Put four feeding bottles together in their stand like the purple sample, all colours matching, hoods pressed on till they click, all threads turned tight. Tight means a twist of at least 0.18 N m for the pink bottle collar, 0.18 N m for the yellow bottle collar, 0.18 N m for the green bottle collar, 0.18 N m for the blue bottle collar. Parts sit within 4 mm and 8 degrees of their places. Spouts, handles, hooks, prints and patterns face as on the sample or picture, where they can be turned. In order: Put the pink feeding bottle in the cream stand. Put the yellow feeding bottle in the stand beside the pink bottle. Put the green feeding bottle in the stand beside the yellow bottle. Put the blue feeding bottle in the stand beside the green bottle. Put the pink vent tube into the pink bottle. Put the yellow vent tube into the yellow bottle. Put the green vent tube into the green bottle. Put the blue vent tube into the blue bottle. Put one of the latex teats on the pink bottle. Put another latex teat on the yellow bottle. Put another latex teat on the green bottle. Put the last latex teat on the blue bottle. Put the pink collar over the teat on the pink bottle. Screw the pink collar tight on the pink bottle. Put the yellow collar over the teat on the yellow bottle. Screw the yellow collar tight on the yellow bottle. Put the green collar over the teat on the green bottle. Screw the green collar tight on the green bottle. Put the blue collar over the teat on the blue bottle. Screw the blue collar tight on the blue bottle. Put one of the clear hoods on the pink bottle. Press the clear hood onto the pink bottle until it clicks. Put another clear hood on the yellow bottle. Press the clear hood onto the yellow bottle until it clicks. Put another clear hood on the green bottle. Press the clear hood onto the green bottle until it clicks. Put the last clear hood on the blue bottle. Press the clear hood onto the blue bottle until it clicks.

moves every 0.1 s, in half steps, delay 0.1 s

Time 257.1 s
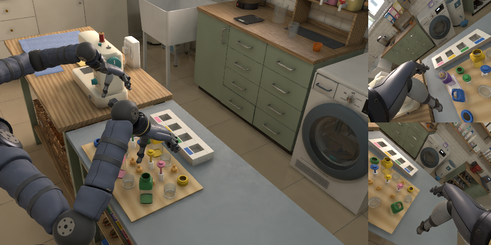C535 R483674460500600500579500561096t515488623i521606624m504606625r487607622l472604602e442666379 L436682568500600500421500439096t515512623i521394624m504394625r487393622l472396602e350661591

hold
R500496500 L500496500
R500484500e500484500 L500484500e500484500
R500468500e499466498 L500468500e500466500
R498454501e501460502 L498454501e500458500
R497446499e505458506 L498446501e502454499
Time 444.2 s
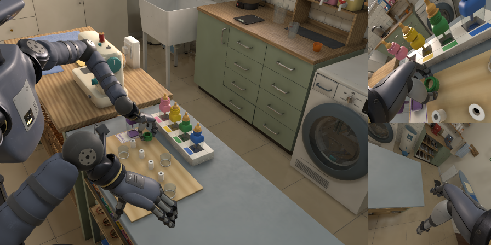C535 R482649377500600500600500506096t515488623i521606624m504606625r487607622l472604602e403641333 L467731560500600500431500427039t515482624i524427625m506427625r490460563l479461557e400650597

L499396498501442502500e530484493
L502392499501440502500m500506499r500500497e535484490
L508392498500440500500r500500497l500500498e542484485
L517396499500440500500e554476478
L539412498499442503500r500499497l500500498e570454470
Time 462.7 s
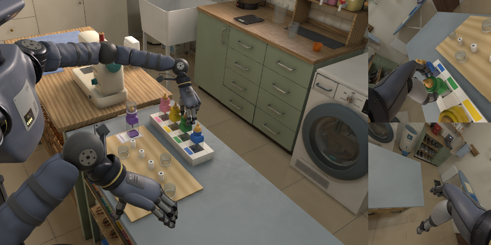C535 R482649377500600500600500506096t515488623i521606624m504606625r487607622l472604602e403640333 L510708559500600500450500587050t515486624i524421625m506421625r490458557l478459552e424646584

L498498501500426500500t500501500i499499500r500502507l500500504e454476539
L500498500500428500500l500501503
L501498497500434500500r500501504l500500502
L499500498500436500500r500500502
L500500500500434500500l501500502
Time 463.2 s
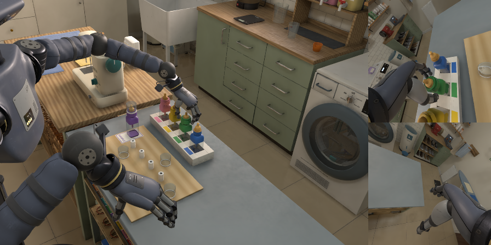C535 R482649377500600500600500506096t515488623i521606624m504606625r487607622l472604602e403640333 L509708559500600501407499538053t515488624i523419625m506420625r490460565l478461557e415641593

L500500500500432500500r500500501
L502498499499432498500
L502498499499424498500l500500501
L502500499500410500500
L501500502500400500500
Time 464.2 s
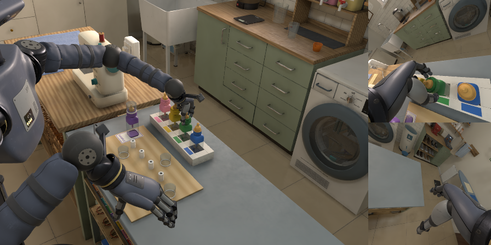C535 R482649377500600500600500506096t515488623i521606624m504606625r487607622l472604602e403641333 L510707559501600500480500402053t515488624i523419625m506419625r490460566l478461560e434648574

L497502499501398502500e554506416
L497502499499398503500
L500498500500408500500t500495500i500505500m500505500
L499500498500428500500
L497502499501454502500t500495500i500505500m500505500
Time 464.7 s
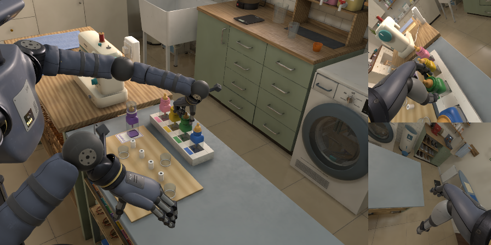C535 R483649377500600500600500506096t515488623i521606624m504606625r487607622l472604602e403641333 L510707559500600500559500419049t515486624i523422626m506422625r490460566l478461560e445649555

L496500502501480502500t500496500i500504500m500504500
Lt500496500
L501500502t500489498i500506499m500505498r500500499l500500499
Lt502474493i499513497m500512496r500500497l500500497
Lt503463487i498519495m500518493l501500497
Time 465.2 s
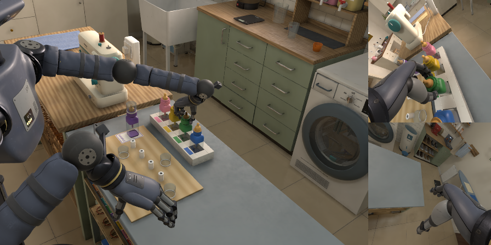C535 R482649377500600500600500506096t515488623i521606624m504606625r487607622l472604602e403641333 L509708559500600500570500428040t515481624i524426625m506426625r490460566l478461559e449648547

Lt503468490i498516496m500516495r500500497
L500500500500514500500t502473492r500500497l501499498
L500500500499538498500t501478494i499513497m500513496l501499498
L499502503499564498500t501483497i499510499m500510498r500500497l500500498
L499502503500586500500t500488498i499507499m500507499r500500497l500500498e457498588
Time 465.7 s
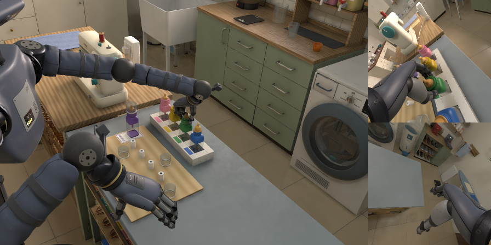C535 R483649377500600500600500506096t515488623i521606624m504606625r487607622l472604602e403641333 L510708559500600500554500416038t516480624i524427625m506427625r490460561l479460555e447649552

L498502501500598500500t500491499i499505499m500506499l500500498
L500502500498602501500t500493499i499504499m500504499r500499497l500499498
L500502500498602501500t500494499i500502499m500503499r500499499
L500502500500600500500t500494499i500502500r500498500
L499502498500600500500t500490499i500504500m500504499r500498500e440476570
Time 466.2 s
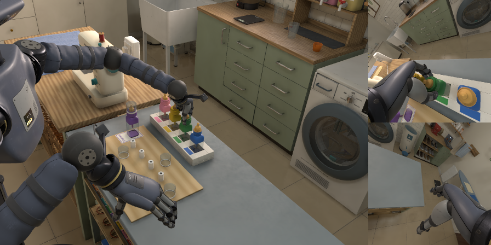C535 R482649377500600500600500506096t515488623i521606624m504606625r487607622l472604602e403641333 L509708559500600500463500407040t515482624i524427625m506427625r490459558l478459552e433648575

L499502498500602500500t501485497i499507499m500507498
L500502500498602501500t501481496i499509498m500509498r499499499
L500502500498602501500t501483497r499499499l500499499
L500502500497592499500t500485497i499508498m500508498r500499498e461478531
L500502500497578499500t500486498i499507499
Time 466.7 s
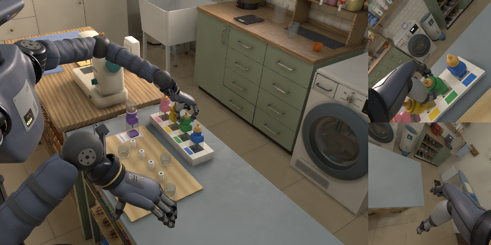C535 R482649377500600500600500506096t515488623i521606624m504606625r487607622l472604602e403641333 L509708559499600500403499478038t516480624i524427625m506427625r490457557l478459552e417643591

L500502500500568500500t500487498i499506499m500507498r500500499
L502502499500564500500t500488498
L503502501498562501500t500489498m500506499
L501502502498562501500i499505499m500505499
L501502502500564500500t500490498
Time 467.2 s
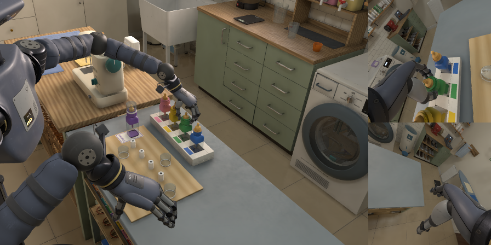C535 R482649377500600500600500506096t515488623i521606624m504606625r487607622l472604602e403641333 L509708559500600500411500545039t516481624i524427625m506427625r490457556l478458551e415641593

L502500499500570500500e524534476
L500500500500576500500t500489498e533548463
L500502500500576500500t500494499i500503499m500503499
L500502500500570500500t500499500i501500500m500501500
L500500500500548500500t500501500i500498500m500498500
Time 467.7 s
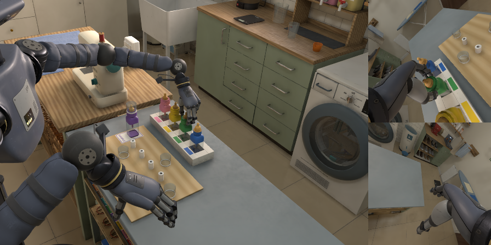C535 R482649377500600500600500506096t515488623i521606624m504606625r487607622l472604602e403640333 L509708559500600500454500589040t516481624i524427625m506427625r490457556l478458551e422649585

Lt500503500i500497500m500497500
L500500500502488499500t500504500i499496500m500496500
L498500501502458499500t499505500i500495500m500494500r500501502l500501501
L497500503500438500500t499504500i500496500r500500504l501502505
L499498503500428500500t499502500r500501504l500501503
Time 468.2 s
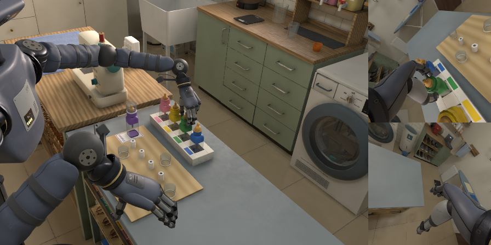C535 R483649377500600500600500506096t515488623i521606624m504606625r487607622l472604602e403641333 L509708559499600500448499585050t516486624i524421625m506421625r490458557l478459552e424649584

L500498500500426500500r500503504l501502504e458478537
L501498497500428500500r500502504l501502503
L499500498499430498500r500501505
L499500498499432498500l500500502
L499500498500430500500r500500502
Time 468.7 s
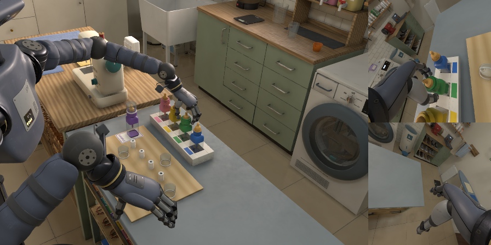C535 R482649377500600500600500506096t515488623i521606624m504606625r487607622l472604602e403641333 L509708559500600500404500527053t515488624i524420625m506419625r490460565l479462558e413644593

L500500500500426500500r500500501l500500501
L502498499500424500500l500500501
L502498499500416500500
L503500501500404500500
L503500501500394500500
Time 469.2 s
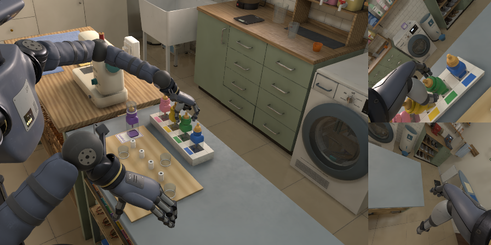C535 R482649377500600500600500506096t515488623i521606624m504606625r487607622l472604602e403641333 L509708559500600500408500461053t515488624i524420625m506419625r490460566l478461559e416647591

L501500502500390500500
L500500500501390502500
L500502500501390502500e570516417
L500500500501390502500
L499500498501390502500
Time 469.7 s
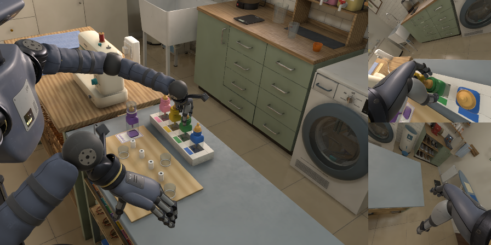C535 R482649377500600500600500506096t515488623i521606624m504606625r487607622l472604602e403640333 L510708559501600500487500401053t515488624i524420625m506419625r490460566l478461559e432653573

L497502497499402503500t500491500i500508500m500508500
L497500499499422503500t500488500i500512500m500512500
L497500499501450502500t500488500m500511500
L497500499500478500500t500491499i500503500m500503499r500500499l501499500
L498500501500496500500t502475494i499508498m500510496r500500497l501499498
